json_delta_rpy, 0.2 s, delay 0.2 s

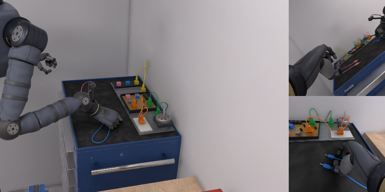R 375 -342 4, 39 28 -87, 59 -81 0, 11, tips 17 28 107, 17 66 108, 6 44 74, -10 40 66, -21 39 60. L 367 114 123, 50 -55 -67, -45 50 -74, 8, tips 17 -30 106, 18 -64 108, 6 -43 74, -10 -40 66, -21 -39 60. Base. Camera -522 -1375 841, 65 61 -45, 70 -71 6

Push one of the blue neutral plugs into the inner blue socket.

{"right": {"position": {"x": 4.1, "y": 3.4, "z": -0.9}}}
